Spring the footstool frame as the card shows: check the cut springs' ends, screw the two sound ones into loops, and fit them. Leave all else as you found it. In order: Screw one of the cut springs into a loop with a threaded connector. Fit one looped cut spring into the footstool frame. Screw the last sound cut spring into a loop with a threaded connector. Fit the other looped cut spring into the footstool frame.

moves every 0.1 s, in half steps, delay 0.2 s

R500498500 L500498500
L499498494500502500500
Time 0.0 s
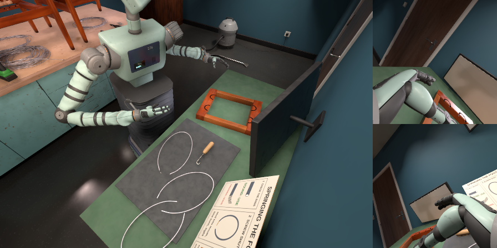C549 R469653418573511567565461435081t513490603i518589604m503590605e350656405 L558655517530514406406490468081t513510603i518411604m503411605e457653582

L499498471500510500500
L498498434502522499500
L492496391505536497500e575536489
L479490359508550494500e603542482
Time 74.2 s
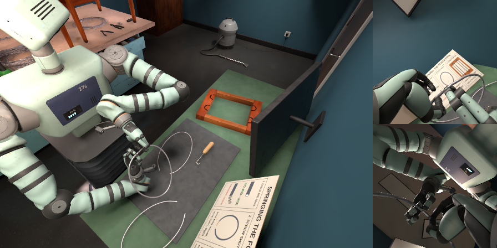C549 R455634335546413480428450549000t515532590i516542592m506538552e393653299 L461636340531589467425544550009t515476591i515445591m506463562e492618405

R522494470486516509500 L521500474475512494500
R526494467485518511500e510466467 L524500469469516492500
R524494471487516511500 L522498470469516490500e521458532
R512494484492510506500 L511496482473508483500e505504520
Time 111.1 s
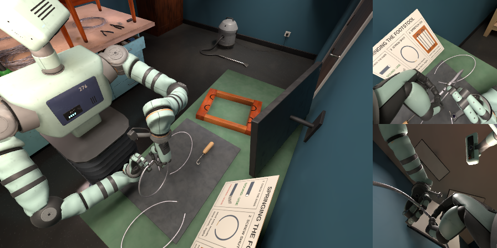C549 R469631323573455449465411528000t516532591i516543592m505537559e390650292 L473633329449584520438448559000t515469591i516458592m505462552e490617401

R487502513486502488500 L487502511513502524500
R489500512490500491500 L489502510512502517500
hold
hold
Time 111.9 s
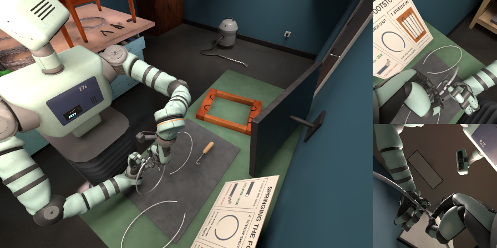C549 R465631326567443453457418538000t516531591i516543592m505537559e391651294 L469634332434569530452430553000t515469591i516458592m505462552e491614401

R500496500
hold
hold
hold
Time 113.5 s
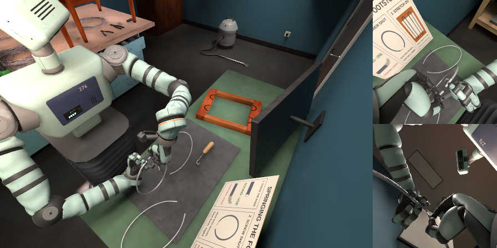C549 R465631325567443453457418538000t516531591i516543592m505537559e390651293 L470634333433568530452430553000t515469591i516458592m505462552e491614402

R500482484510496509500 L512490501494502474500
R501478480513494513500e494482476 L516488502492500467500
R501476480513494513500 L516486502492500465500
R506476483515496514500 L522488503488504466500
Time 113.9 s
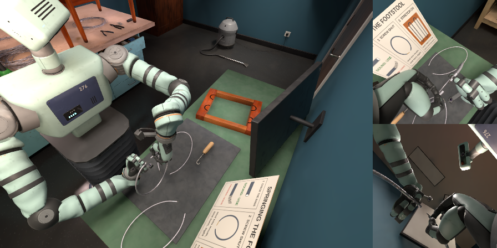C549 R465629322571449452460414533000t515531591i516543592m505537559e389650291 L473633333444578528444439556000t515469591i516458592m505462552e492614403

R512474484515498516500 L529490507483506469500e505510520
R515472487515500516500 L534492512482508471500e506518526
R515472487515500516500 L536494513480508471500
R515472489515500516500 L536496513480508471500
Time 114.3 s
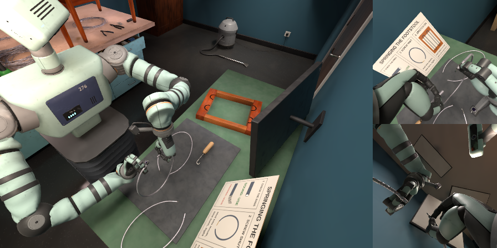C549 R468625317577463449470407522000t515531591i516543592m505537559e387645286 L479632334466592520433461563000t515469591i516458592m505462552e493613406

R514470491515500514500 L536494513480510471500
R514470491515498514500 L534494512482510471500
R516472494515498514500 L534496512482510471500
R519470496515500514500e517484498 L536496511483512469500
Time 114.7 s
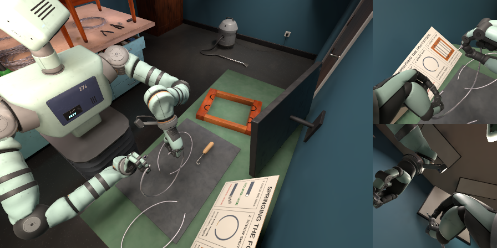C549 R472619315581479445482402510000t516531591i516543592m505537559e388643284 L489632336488599507432487572000t515469592i516458592m505462552e493621412

R521470499515500514500 L536498513483512469500
R524470504515498514500 L536498513482512471500
R525470506515498514500 L536496513485514470500
R529470509515500514500 L536496513485514470500e488534542
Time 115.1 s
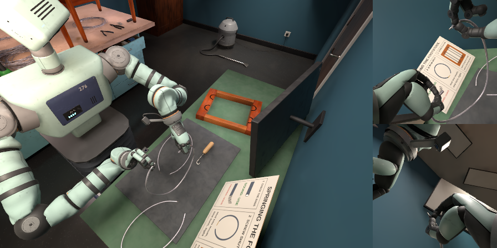C549 R478613314583497445494400496000t516531591i516543592m505537559e392639284 L499631338514599492440515579000t515469592i516458592m505462552e489634420

R533468510516500512500 L536498515487514470500e484536541
R534472512514500510500 L536500515489516469500e487528546
R534476514514498510500 L534502512491516469500
R532478514515498508500 L530502511493516468500
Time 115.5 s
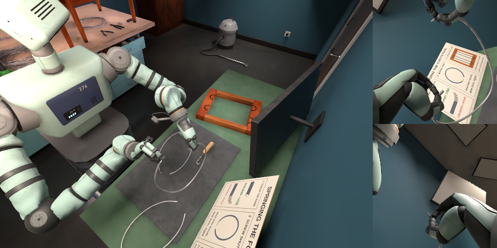C549 R485608315583510445502401486000t516531591i516542592m505537559e397638286 L507631341532593481453533582000t516469592i516458592m505462552e487640427

R530480511513500507500 L528504511493518468500
R528482511511500507500 L526506510495518468500
R526484510511500505500e528486521 L524504510497516468500
R526484510512500503500 L524506510500516467500
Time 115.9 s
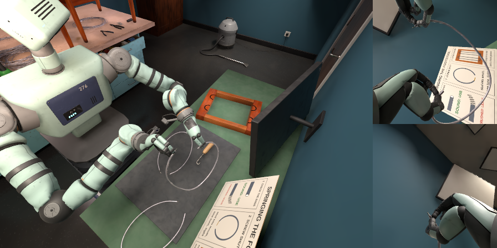C549 R493605318582521447509403476000t516531591i516542592m505537559e405637292 L516632343550581471474546585000t516469592i516458592m505462552e486642438

R524486510510498502500 L522506510502518467500
R524486510509498504500 L520506509501518469500
R523486508509500504500 L518508509502516467500
R523486508508500502500 L519506507504516468500
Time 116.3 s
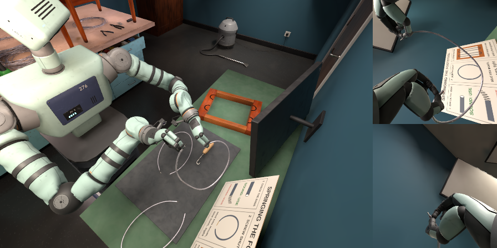C549 R499602321582527450512406468000t516531591i516542592m505537559e410634298 L522633345564567464498549587000t516469592i516458592m505462552e485641448

R523488508508498502500 L519506507506516468500
R521488505508498502500 L517506506508514467500
R519486505507498504500 L515506506508514467500
R517486504505498503500 L513506505510512467500
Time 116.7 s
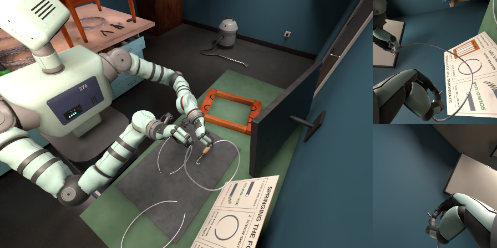C549 R505600323581533452514409462000t516531591i516542592m505537559e415632303 L527635346575551457520544588000t516469592i516458592m505462552e485638455

R516486502503498503500i501496498m500500501e514478503 L509506504512510468500
R516484502503496503500 L508506502512506468500
R516486500503496503500 L506504499512504468500
R518486500503496505500 L506504501514504466500
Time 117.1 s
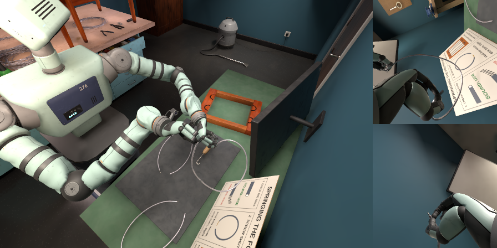C549 R510598324581537454517411458000t516531591i516542592m505536559e418628305 L531637347582535454537529588000t516469592i516458592m505462552e486633458

R520486503 L506504501514504466500
R520486503501498504500 L504504501514504466500
R520488503501498504500 L504504501514502466500
R519486505501496504500 L502504500514502468500
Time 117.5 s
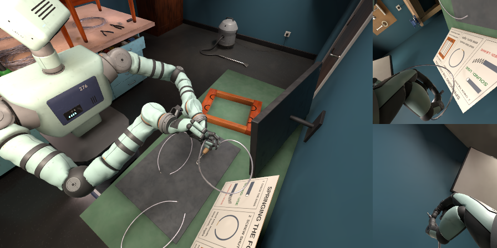C549 R516596324581540457521412457000t515531591i517542592m505537560e421624306 L533638348587518454545509589000t516469592i516458592m505462552e487632459

R519486505501496504500 L502504500514502468500
R518488502501498504500 L502502500516502467500
R516488502 L502504500516502467500
R514488503499498504500 L502504500514502468500
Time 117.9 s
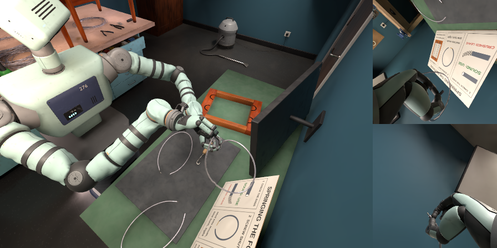C549 R521594325580543459525413457000t515531591i517542592m505537560e423620309 L534639348589501453546487588000t516469592i516458592m505462552e487632459

R514488503m500500499 L500502500514502468500
R510486500500498502500 L500502500514500466500
R506488499 L500500500514500466500
R502488499500500502500 L498500500514500466500
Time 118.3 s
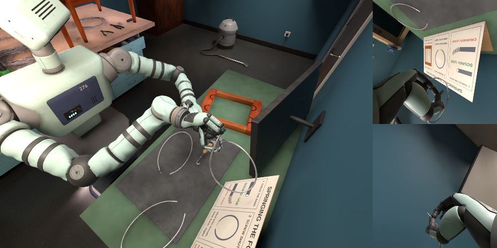C549 R525592326579545459527414458000t515531591i517542592m505537559e426616311 L535640348586484451541465584000t516469592i516458592m505462552e487632458

R499486498 L498500500514500466500
R495486497500500502500 L496498499514500466500
R495486497 L496498501514500466500
R494486499e501486494 L498498501514498466500
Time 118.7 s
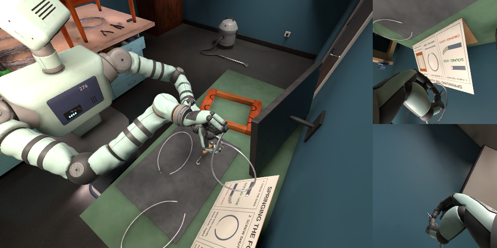C549 R526590326579546459529414458000t515531591i517542592m505537559e426614312 L535641348578466448528444578000t516469592i516458592m505462552e486634458

R492486498500500502500e501486494 L500498500514498466500
R491486496 L498498500514500466500
R491486496 L498498500514500468500
R491488496 L498500500514500468500
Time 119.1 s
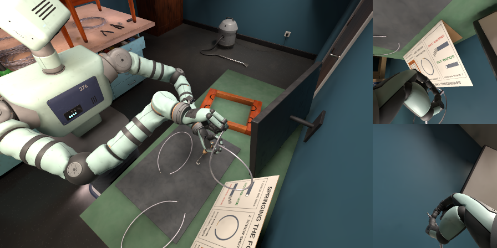C549 R526588325578547459530414458000t515531591i517542592m505537559e427612311 L535641348569455444514432572000t516469592i516458592m505462552e486635458

R491488496500500502500 L498498500514500466500
R491490496 L498498501514500466500
R489490495 L498498501514500466500
R489490493 L500498500514500466500
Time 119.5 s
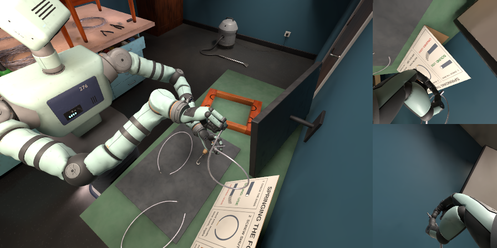C549 R524586324578548459531414458000t515531591i517542592m505537559e426611310 L535641348556445438495423564000t516469592i516458592m505462552e486635457

R489492493498500501500 L500498500514498466500
R489494495 L498498500514498468500
R489496495 L498496500514500468500
R487498495 L500496502514500466500
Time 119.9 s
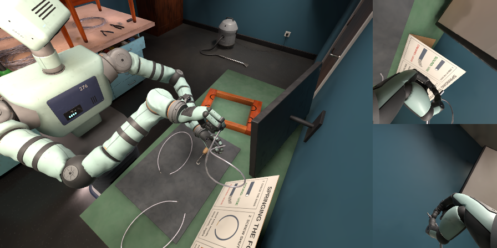C549 R523585323577548459531414459000t515531591i517542592m505537559e426611308 L535641348542440432474420555000t516469592i516458592m505462552e485636457

R485498494 L500496502514500466500
R483502492 L498496501514500466500
R480506489498500500500 L500496500514500466500
R478510489 L500496500514500466500
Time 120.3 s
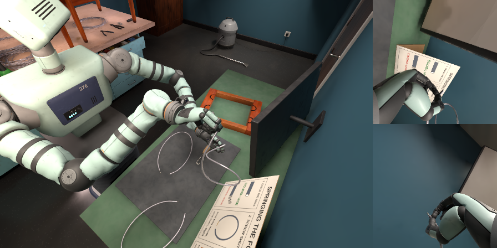C549 R521585322578548459531414459000t515531591i517542592m505537559e425613306 L535641348526439425454424546000t516469592i516458592m505462552e485636457

R478512489498502500500 L498494500514500468500
R478512489 L498494501514500468500
R478514490496500499500 L498492501514500466500
R483510494 L498494500510500476500
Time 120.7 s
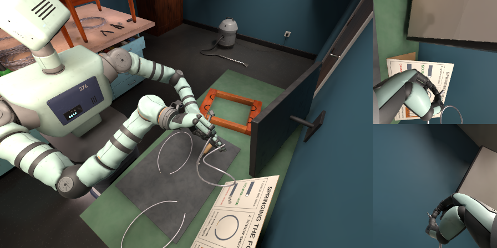C549 R516588319577547458531414460000t515531591i517542592m505537559e422617303 L535641348511444418436433538000t516469592i516458592m505462552e485636457

L498494500
Lt503474480i506522478
hold
R496496499
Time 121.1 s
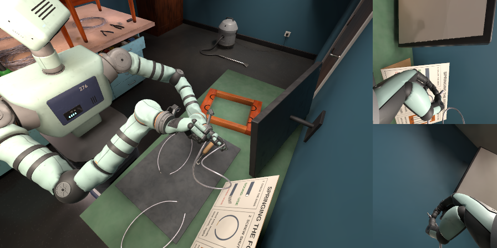C549 R514590318578546457531413462000t515531591i517542592m505537559e420620301 L535641348503448415427440534000t516469592i516458592m505462552e486635457

hold
hold
R495496497 L495494497
hold
R494496499 L494496499
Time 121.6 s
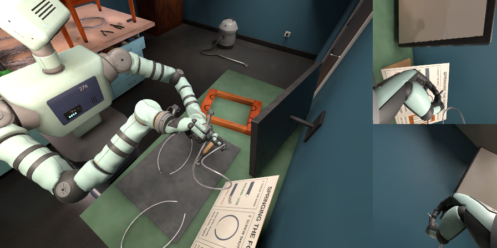C549 R514590318578546457531413462000t515531591i517542592m505537559e420620301 L535641348503448415427440534000t516469592i516458592m505462552e486635457

Re501494496
hold
R494500499 L498494500503500495500
R487508495499500498500 L498494500509500482500
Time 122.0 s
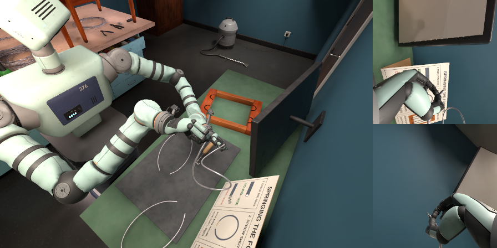C549 R514590318578546457531413462000t515531591i517542592m505537559e420619300 L535641348503448415428440534000t516469592i516458592m505462552e486635457

R480514491 L498494500511500470500
R478516490499500498500t500506496i500497498 L498492500514500468500e509484496
R482518491497502497500 L498492500514500466500e511480497
R483516494 L498492501514498466500e509484496
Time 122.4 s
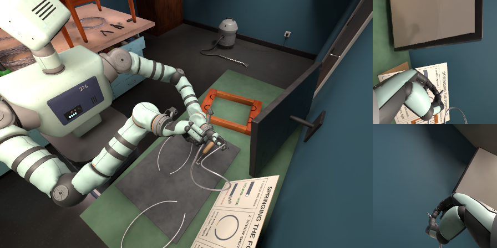C549 R512592317578545457530412462000t515531591i517542592m505537559e418621299 L535641348497452412420448531000t516469592i516458592m505462552e487634457

R485516494496500499500 L498492501514498466500e507486498
R489514495497500497500 L498490501514500466500e507486498
R489516495497502497500 L498492500514500466500
R488514497 L496492499514500466500
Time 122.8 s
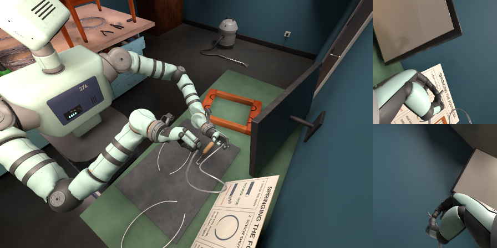C549 R509596315579543455528411464000t516532591i516543592m505537559e415625296 L535640348487465407409467525000t516469592i516458592m506462552e488630457

R488514499496500499500 L496490501516502467500
R485516501497500497500 L494490501514502468500
R486516499497502497500 L492490500514500468500
R486516499497502497500 L492490498514500466500
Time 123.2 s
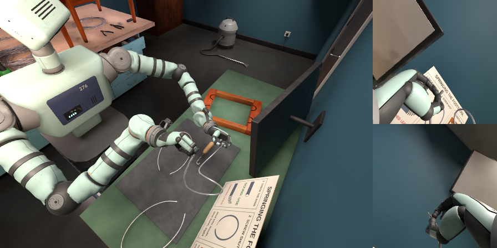C549 R507600315579541454527410466000t516532591i516543592m505537559e413628295 L535640348479480404403489523000t516469592i516458592m505462552e490627457

R485516501497502497500 L492490498514502466500
R485518501497502497500e491508496 L490488498514502466500
R484518500497502497500e491508494 L490488500516500467500
R483516502495502497500 L490488500516500467500
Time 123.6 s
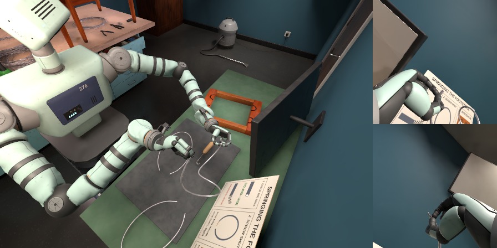C549 R504605315579537452524408468000t516532591i516543592m505537559e410631295 L534639347475497403404511524000t516469592i516458592m506462552e491625458

R483516502495502495500 L488488499514502466500
R483518502495504495500 L486486497516502467500
R483518502495504495500 L484486496516502469500
R485516503495502495500 L484488498516502469500
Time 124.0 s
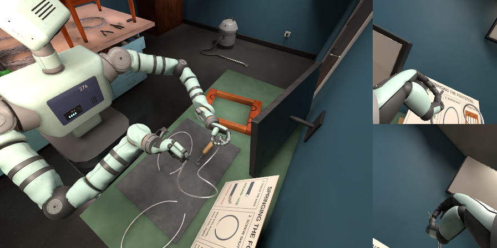C549 R501609315579533449521407471000t516532591i516543592m505537559e408634294 L532638347476515404409532527000t516469592i516458592m506462552e491622459

R485518503494502492500 L483486496518502467500
R485518503494504490500 L479486495520504470500
R485518504494504490500 L477486492519504472500
R486518507492504490500 L470484489521504472500e478560497
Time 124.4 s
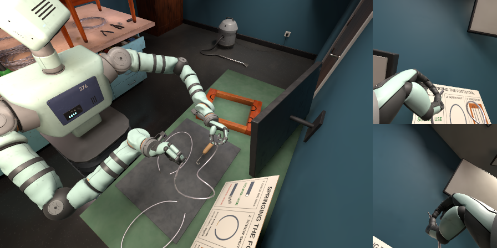C549 R499614316580527446516405475000t516532591i516543592m505537559e405638294 L530636347481533407420549534000t516469592i516457592m506462552e491621460

R486516505492504490500 L465486490525504473500e470584489
R486516507493504488500 L467486492527502476500e481552485
R486516507493504488500 L465484490528502478500e499514485
R486516507493504488500 L462484487532502479500e510492486
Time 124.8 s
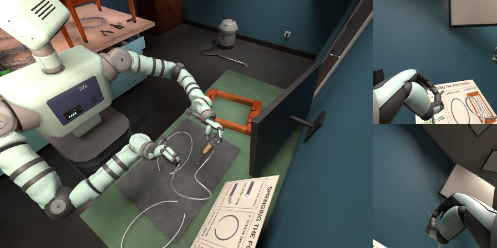C549 R496618317580518443508402480000t516532591i516543592m505537559e404641296 L525635345487552415433558546000t516469592i516457592m506462552e487631460

R484514506491504487500 L459486484533500481500e517478481
R482512508491504487500 L457484483532500485500
R480512507491504487500 L455484483533498490500
R478508507491504487500 L453484482536498494500
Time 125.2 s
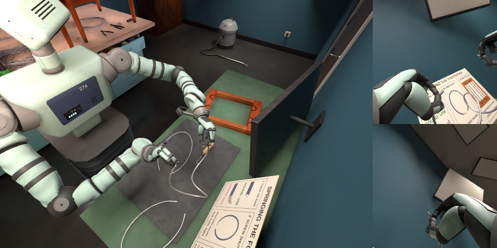C549 R493622318579507439497401486000t516532591i516543592m505537559e403644298 L517633343496571430442555560000t516469592i516457592m506462552e488631457

R474506504491504487500 L449484481537498499500
R471504501490502489500 L448486483536496503500
R471502501491502494500e491502487 L448486483536494505500
R471500501491502496500 L449486481537494509500
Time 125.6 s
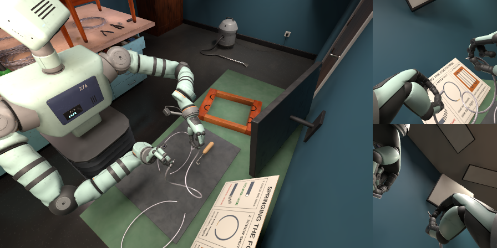C549 R488624320577493437487401494000t516532591i516543592m505537559e400648299 L506630339501589454443538573000t516469592i516458592m506462552e496617447

R469498501489500495500 L449488481536494513500e518426434
R469498501489500495500 L451488482534494512500t502477482i505520481
R467498498489500495500 L453488482534494514500t501479484i504518484m500500501
R467498498488500497500 L452488484531492518500t501482487i504516487
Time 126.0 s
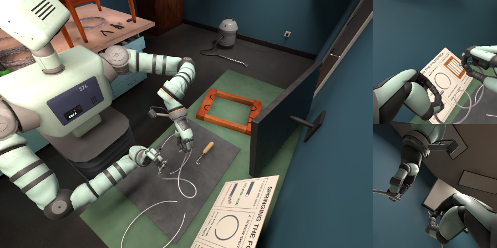C549 R482625320577487437483401501000t516532590i516543592m505537559e398648297 L497629336496597476438516577000t516469592i516458592m506462552e499606436

R469498499488500499500t499505497i501495498 L452490484530492520500t500484489i503513490m500500502
R467496500488498497500 L455492483530492520500t499487491i502511492m500501503
R467494500490498498500 L455490483528492521500t499490494i502508495
R467494498490498500500 L454492485525490523500t499493495i501505497m500501503
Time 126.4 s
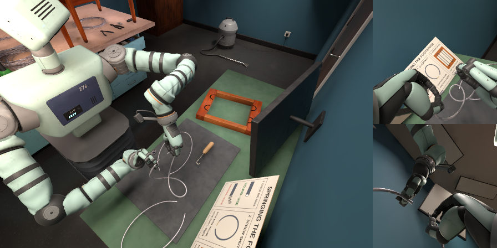C549 R476624320576480439481402509000t516532590i516543592m505537559e393648292 L486628333484599500433489574000t515470592i516458592m506462553e499596421

R471494499490498500500 L460494488522492520500m500500503
R484494500 L477494492512496511500t501492495
Rt499505497 Lt502493497
Lt502493497
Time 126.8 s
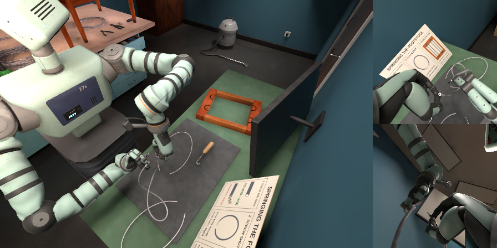C549 R469624320577475442481403516000t516532591i516543592m505537559e389646287 L477626330468593517432464564000t513468591i517460591m506464557e496590409

Lt502493497i501504497
Lt502492496i501505496
Li501506496
Lt502491495
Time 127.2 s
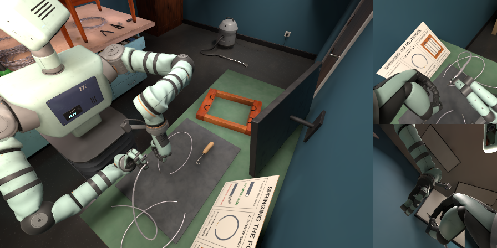C549 R469624320577474442480403517000t515531591i516542592m505536559e389646287 L476626330466592518432463564000t514467590i517459591m506463558e496590408

Lt502493496i501505496m500500498
Lt501499499i500501499
Li500500499m500500497
Lm500500499
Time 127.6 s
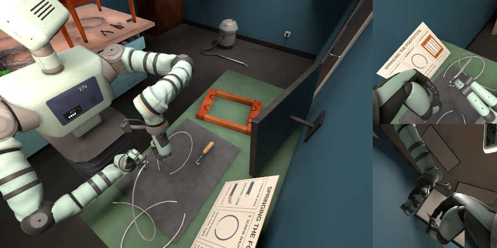C549 R469624320577474442480403517000t515531591i516542592m505536559e389646287 L476626330466592518432463564000t514466590i517459591m506463558e496590408

hold
Li500501500m500500501
hold
Lm500500501
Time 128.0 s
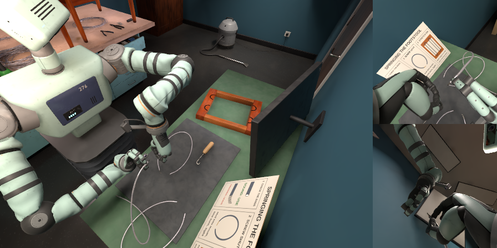C549 R469624320577474442480403517000t515531591i516542592m505536559e389646287 L476626330466592518432463564000t514467590i517458590m506463556e496590408

R491486494503492505500 L504496507497500497500
R481468483509480513500 L517494514489502493500
R474458479513474515500 L526492521485504492500
R474456479512472517500 L531490524482504491500
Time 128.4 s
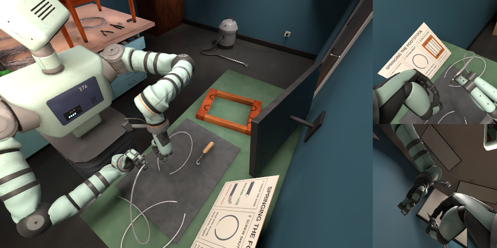C549 R468622318581478445483402514000t515531591i516542592m505536559e387645285 L477626331468593516432465565000t514467590i517458591m506463557e496590409

R474456481510472519500 L533492525480504489500
R473458483508472518500e455432448 L537492525480504489500
R475460486508472518500e454426452 L539492528480504489500
R475460486508472518500e448422459 L539492528480504489500
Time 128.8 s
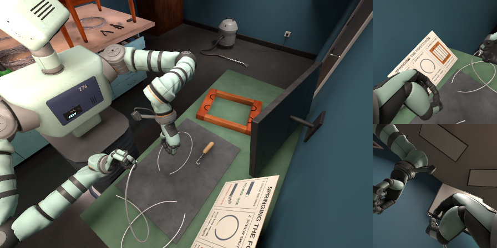C549 R462613314593495463496400502000t515531591i516542592m505536559e378634273 L485625335475597503432480571000t514467590i517458591m506463557e499592420

R474460488506472518500e441416463 L537492527478504489500
R474462488504472519500 L535492527480504489500
R475468492504476517500 L528494521483502492500
R482478498503482513500e454462493 L519496515489502495500
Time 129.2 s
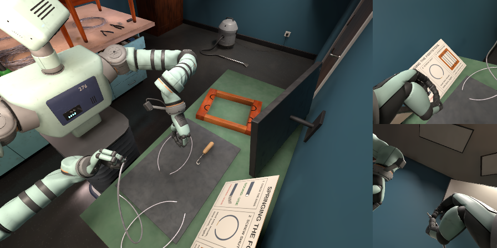C549 R457606312598511485511401498000t515531591i516542592m505536559e366616263 L494624341484598488434498575000t514467590i517458591m506463557e500597433

R490484500502486511500e447548508 L516496510493502496500
R490486498502486511500e438618528 L514496510493500496500
R485482492500486510500e442640545 L512496511491502496500
R476474488499482512500e454626555 L519494517487502493500
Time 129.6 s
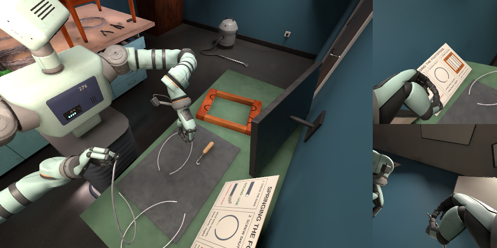C549 R454602312597523499523403498000t515531591i516542592m505536559e353611261 L499623343487597480435507575000t514467590i517458591m506463557e499600441

R467466490499474514500e457546526 L526492521485502492500
R466462496498470516500e454446487 L530494522483504492500
R472464497498472518500 L530496522484504490500
R476464498498472518500 L530496522484502490500
